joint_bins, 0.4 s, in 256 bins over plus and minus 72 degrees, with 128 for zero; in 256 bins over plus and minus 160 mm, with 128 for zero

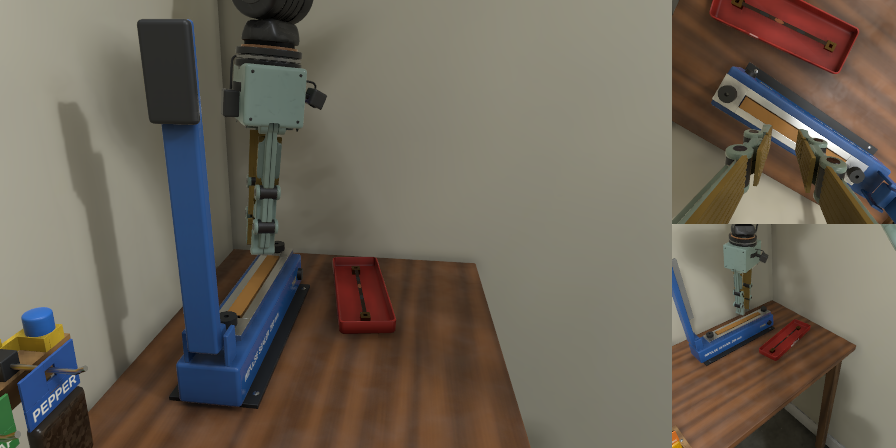R joints 18 50 85 7 43 -49, 903 -248 139, 7 6 -100, -44 90 2, 35. Torso joints 160. Camera 692 451 400, 13 -94 -32, -99 -14 1

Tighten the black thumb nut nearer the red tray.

134 134 117 120 137 137 51 128
